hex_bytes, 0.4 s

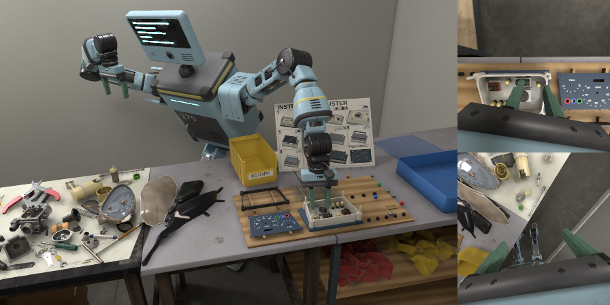R -505 417 1420, 0 100 0, -81 0 59, 110. L 255 702 943, 3 97 -22, -100 5 8, 38. Base. Camera 792, -3 46 89, 100 7 0

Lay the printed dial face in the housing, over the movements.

800800800800800800000837AD67D678771BE2BA80800800800
